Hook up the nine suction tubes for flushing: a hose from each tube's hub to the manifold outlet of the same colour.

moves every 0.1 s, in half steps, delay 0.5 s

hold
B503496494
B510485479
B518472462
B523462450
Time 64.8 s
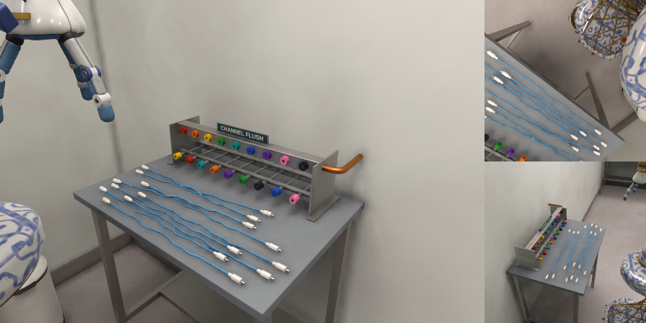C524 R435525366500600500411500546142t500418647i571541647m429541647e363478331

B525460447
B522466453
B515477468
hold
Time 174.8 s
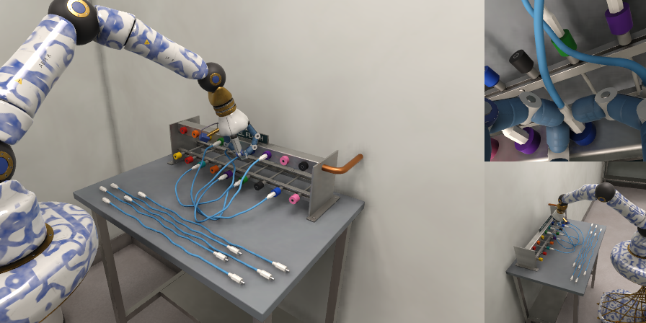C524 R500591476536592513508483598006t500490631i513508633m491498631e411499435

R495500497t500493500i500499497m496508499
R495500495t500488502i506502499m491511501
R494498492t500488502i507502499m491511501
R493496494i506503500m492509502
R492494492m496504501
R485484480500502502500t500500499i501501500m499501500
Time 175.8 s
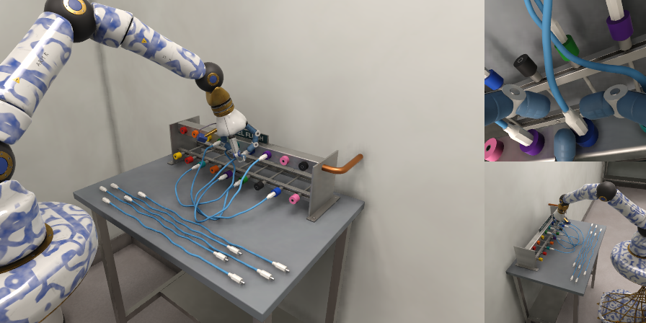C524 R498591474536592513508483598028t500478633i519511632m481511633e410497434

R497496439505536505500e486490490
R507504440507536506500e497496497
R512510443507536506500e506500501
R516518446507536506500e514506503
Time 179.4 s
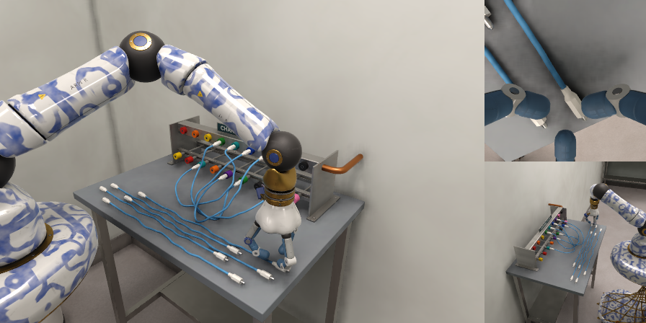C524 R515618392500600500598500483029t500478632i520511632m480511632e449515419

Rt500503500i498499500m502499500
Rt500505500i496498500m504498500
hold
Rt500504500i496498500m504498500
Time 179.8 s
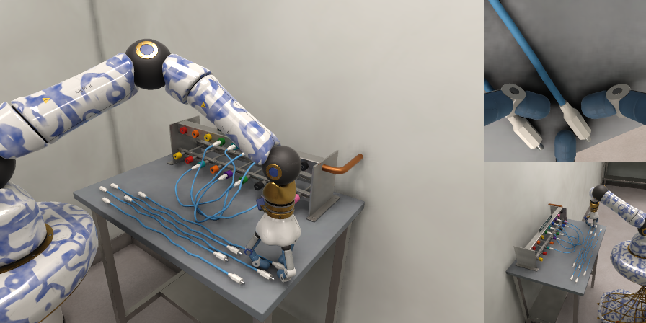C524 R516624392500600500599500483029t500478632i520511632m481511632e452519419

Ri496498501m504498501
Rt500503501i496498501m504498501
Rt500503500i501500500m499500500
Rt500504500
Rt500500499i496498498m503498498
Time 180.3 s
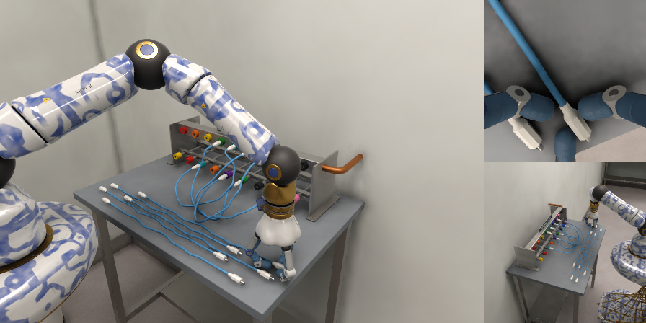C524 R516624392500600500598500483022t500482632i517510632m483510632e452519419

Rt500501498i493496497m507496497
Rt500502498i491495496m509496496
Rt500503498i493496496m507497496
Ri493496496
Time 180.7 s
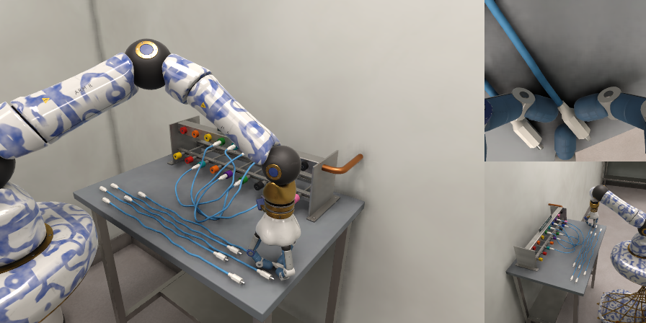C524 R516624392500600500598500483016t500485633i515509633m486508633e452519419

Rt500503498m506498497
hold
R498498500t500503498i492496496m507498497
R500480502500498500500t500504498i491496495m507498496
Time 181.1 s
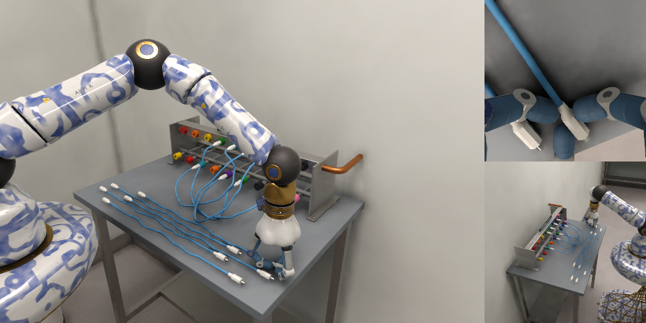C524 R516624392500600500598500483013t500486632i514508632m487506632e452519419

R501460504500494498500
R503454511501482496500m507498496
R504458517501470494500
R504466524501464494500e481476503
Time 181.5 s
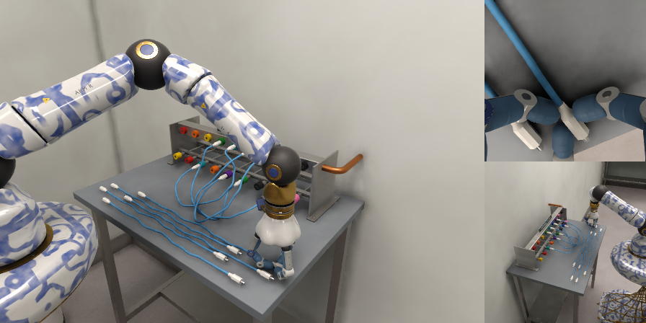C524 R516624392500600500598500483012t500487631i514507632m488505631e452519419

R503474528500462494500
R504482532500462492500i490495494
R504486532500462492500
R504490532500462492500
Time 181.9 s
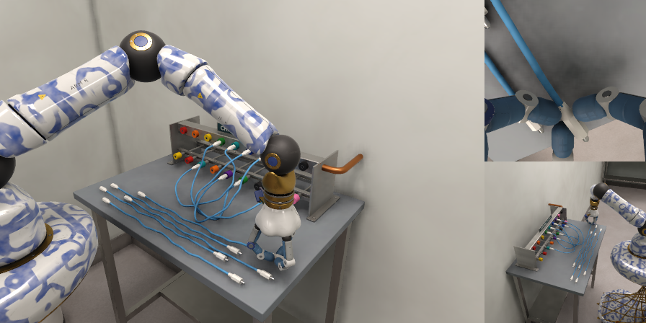C524 R516617393502600500599498489011t500488631i514507632m488504631e449514418

R503490536500464492500
R501492535498464491500
R501492535498462491500
R501494535498462491500
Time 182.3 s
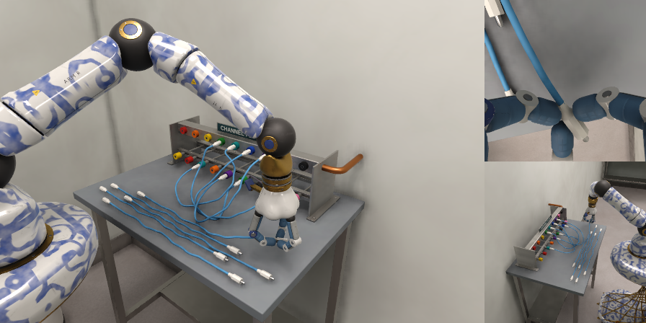C524 R517611399507600502598493517010t500488631i514507632m489504631e445509419

R501496535498464491500
R501496535496464491500e489496510
R503498536496462491500
R505500536496462491500
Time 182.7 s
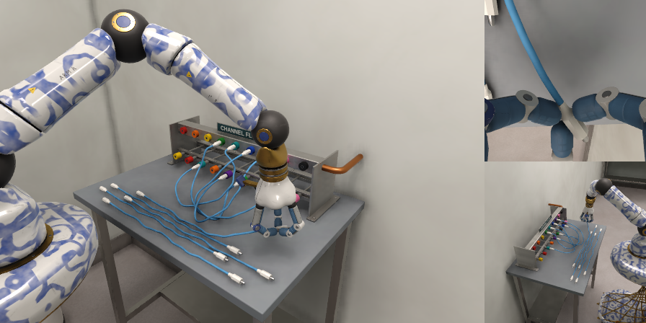C524 R518609406512599504589487544010t500488631i514507632m489504631e442505419

R506502534494464490500
R506504534494464490500
R506506533494464490500
R509510531494464490500
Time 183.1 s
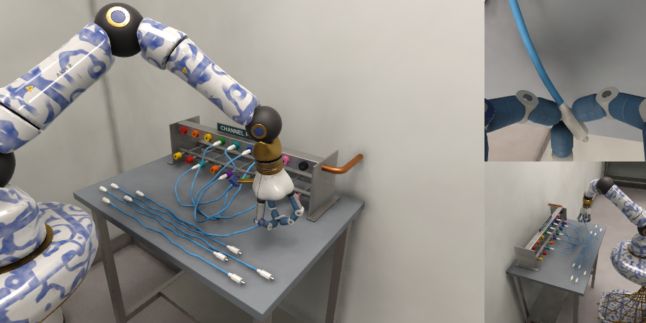C524 R518608414517598506572483567010t500488631i514507632m489504631e440503420

R511514532494464490500
R515518533495464488500
R516520533494466490500
R520518536496478493500
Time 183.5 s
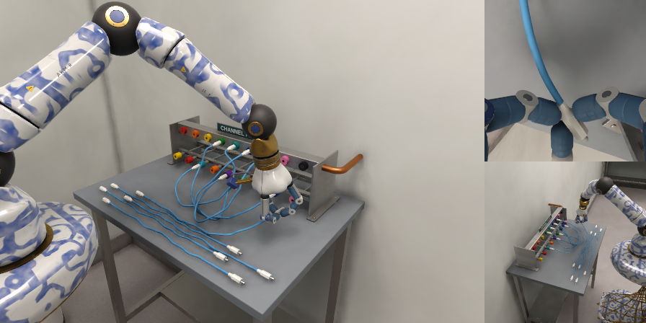C524 R520609422522597507549482585010t500488631i514507632m489504631e439502421

R522514534497490495500
R513508522
R504502507
hold
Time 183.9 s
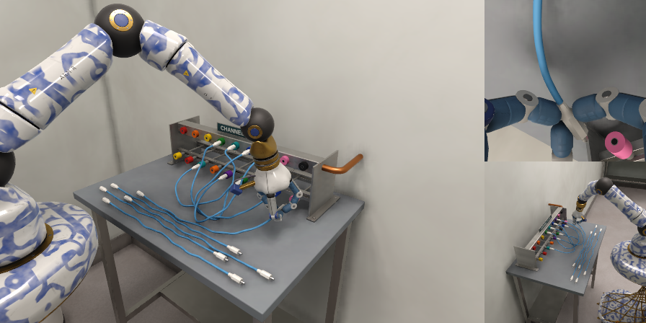C524 R522612429528596509523484596010t500488631i514507632m488503631e440504420

hold
R505498505
R508496508
R508498508
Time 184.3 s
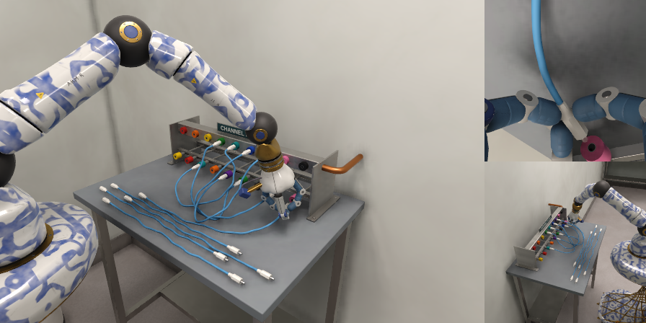C524 R526615436530595510511486598010t500488631i514507632m488503631e442508423

R504498507e498510510
R502498507500500502500
R503498505
R503496503t500504498
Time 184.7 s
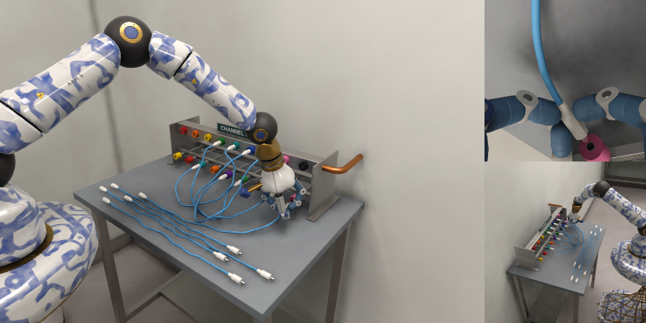C524 R527615436530595510512486598010t500488631i514507632m488503631e442509423

R501492502i490496495
R500490502m507500497
R500490502
hold
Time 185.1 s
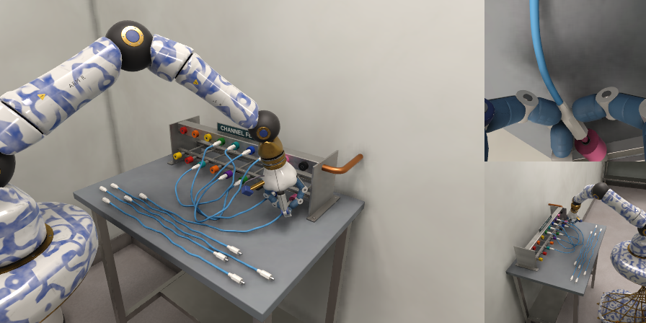C524 R528615438529595510512487598010t500488631i514507632m489503631e442511424

Rm507500496
hold
hold
R501496504t500507496i484492489m512497492
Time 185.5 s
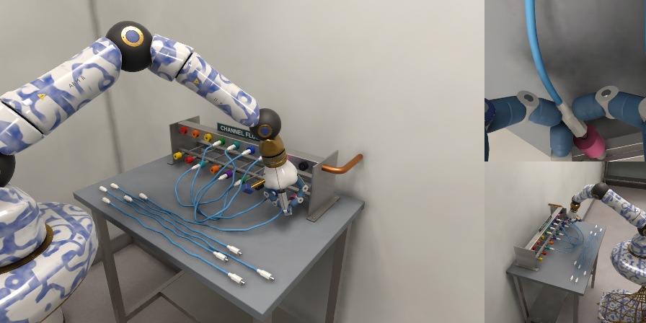C524 R528614438529595509512487598009t500489631i514507633m489503631e442511425

R502494507t500512492i477489482m518493485
R507496512t500513491i476488480m520493483
R511498515t500513491
R514496518
R514496518t500514491
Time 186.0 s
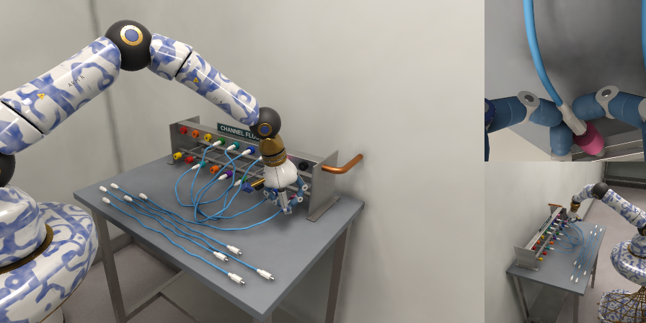C524 R528613438529595509512487598009t500489630i514507633m489502631e441510425

R513498516
hold
hold
R504496507500500498500t500513492i477490483m516497487
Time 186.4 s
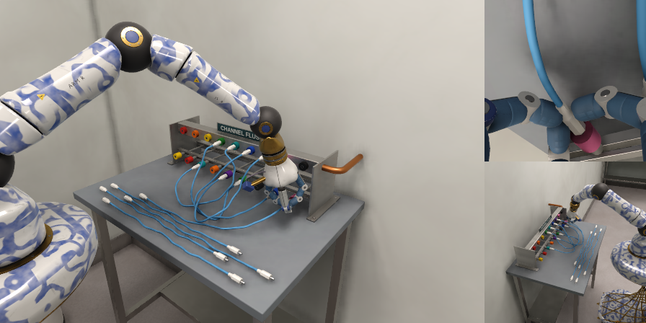C524 R528613439529595509512487598006t500490630i514506633m492498630e442511425

R499496504t500511494i480492486m513499490
R494498499t500509495i482493488m511500492
R493498496t500508496i484493490m510501493
R495498497t500507497i485493491m509501494
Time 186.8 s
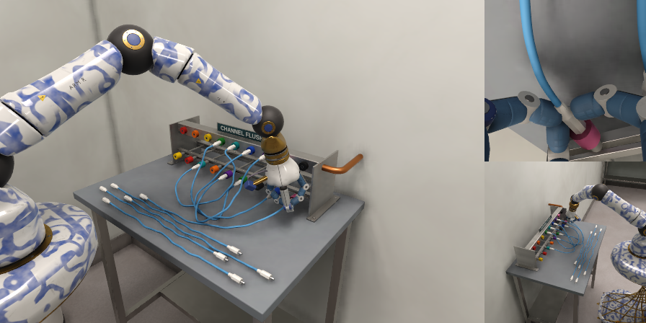C524 R530613440528595509512487598007t500489630i514505633m492498630e442513425

R497498497t500506497i486492491
Rt500505497i486492491m509500495
Ri487492491m509500495
Ri487492492m508499495
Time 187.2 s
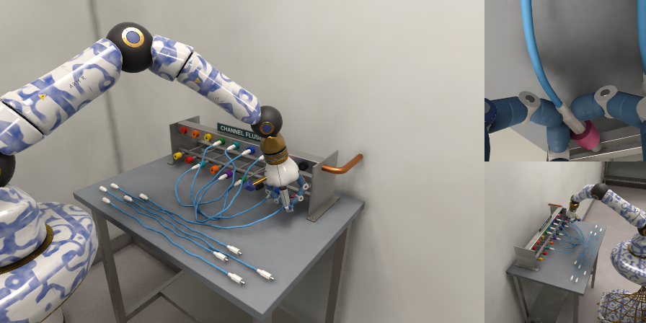C524 R529613440529595510511487598006t500490631i514506633m492499631e442511425

R497498497t500500499i491494494m503501497
Rt500493501i499499497m495506500
R495498495t500488501i505502498m490509501
R494498492t500488502i506502498m490509502
R494496492t500492501i506502499m492509502
R492494490t500497500i503501500m497504500
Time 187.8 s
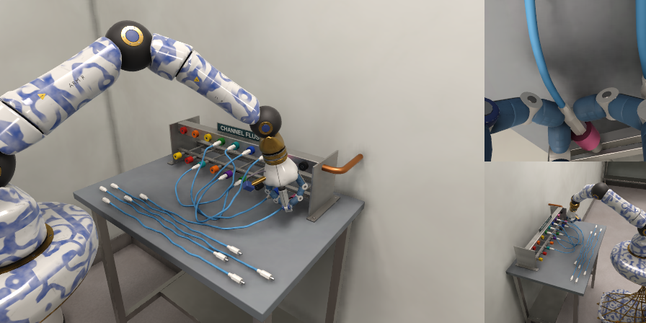C524 R529613439529595509512487598006t500491631i513508634m491500631e441511425

R484480482m500502500
R472468472500498500500
R454458462500488498500
R436460453499480498500t500501500
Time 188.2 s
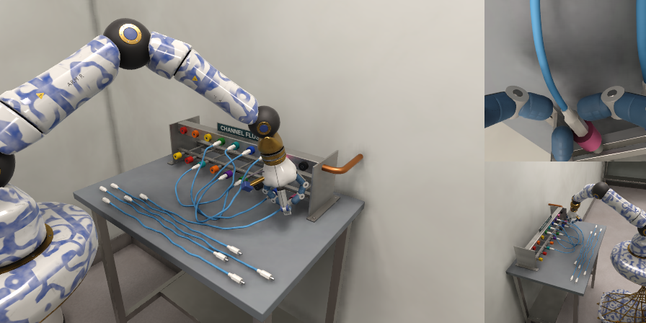C524 R528612438529595509512487598025t500479633i518510632m482508632e441510424

R428470451499472498500e464430448
R430482460499464498500
R433492464497462497500
R434498467497462497500
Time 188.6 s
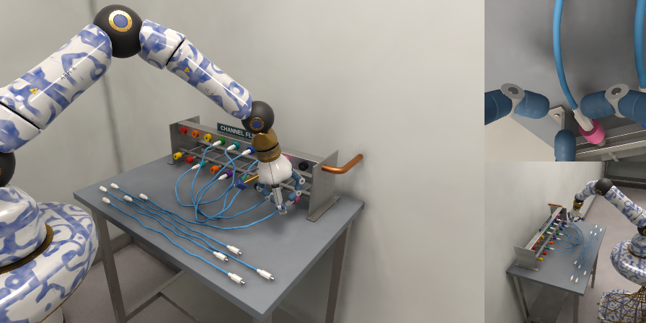C524 R523607433530595510510486599029t500477632i519511632m481511633e438504422

R435502471497462497500
R437502472497462497500
R435502471497462497500
R435500471497462497500
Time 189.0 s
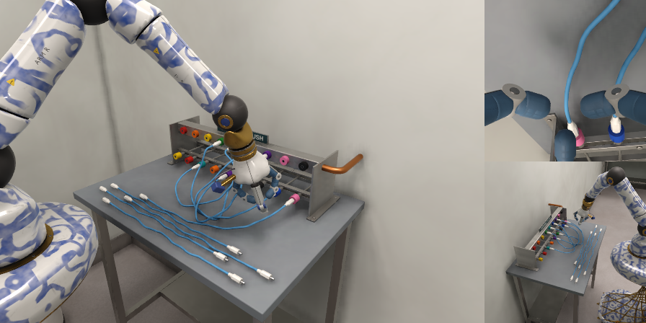C524 R508602424530594516487487598028t500478632i519511632m481511633e431488410

R434502477496462499500
R432502485496462499500
R430502493497462497500e485484455
R430504501497462497500e488486458
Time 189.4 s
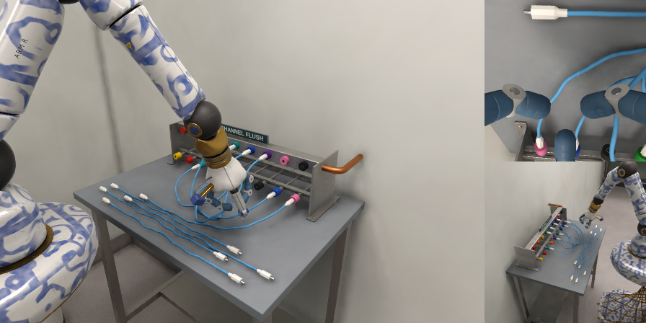C524 R493602418527594522459491591028t500478632i519511632m481511633e427480397

R433504514494462499500e487490470
R436504525494462499500e488494483
R438504534494464499500e489496495
R441502539495464497500e490496506
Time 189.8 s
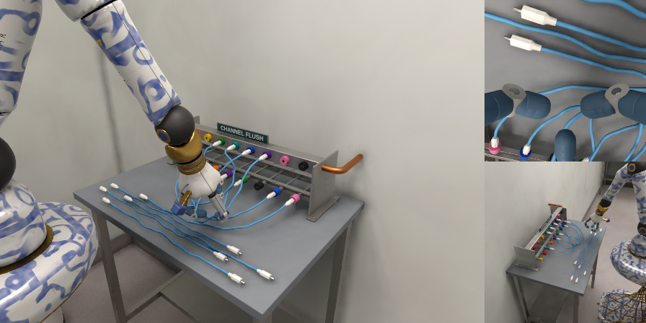C524 R478602414523594526435495576028t500478632i519511632m481511633e423475386

R444502544495462497500e490496514
R445502546494462499500e491498518
R445504546494462499500e490500522
R446502544492462498500e487500528
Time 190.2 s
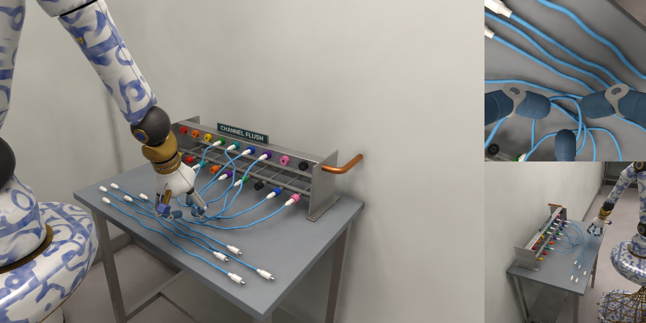C524 R463603418517595528416499554028t500478632i519511632m481511633e420473379

R445502546492464498500e483500533
R445502546492464498500e482500537
R445504546492462498500e480502538
R445504546492462498500e480502538
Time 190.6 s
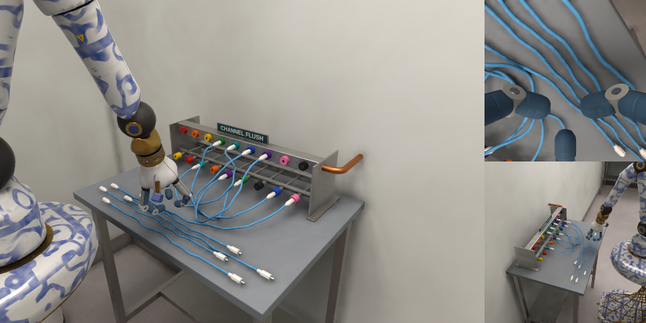C524 R451604427512595527404503529028t500478632i519511632m481511633e418472382

R445502546492464498500
R445502546492464498500
R447502548490464498500
R448502551490464498500
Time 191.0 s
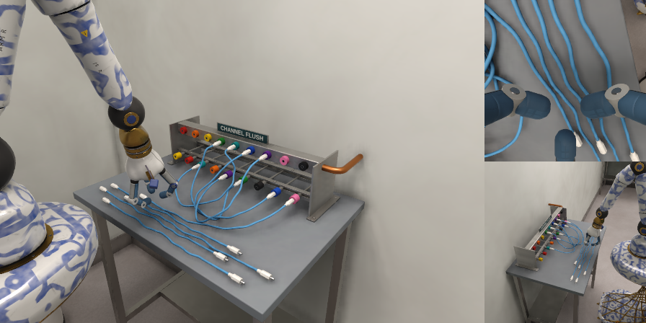C524 R439604437506597524400506501028t500478632i519511632m481511633e414472389

R451504554490464498500
R455504555490464498500
R457504557490462498500
R460502560490464498500
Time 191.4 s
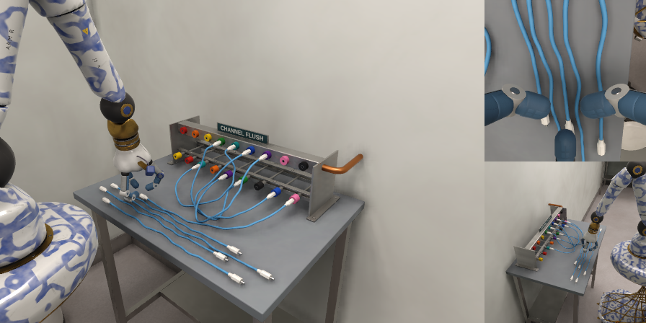C524 R427605447502598519404507473028t500478632i519511632m481511633e409473397

R463504565490464498500
R463508567490464500500
R451516570492468500500e487536561
R441524570492476498500
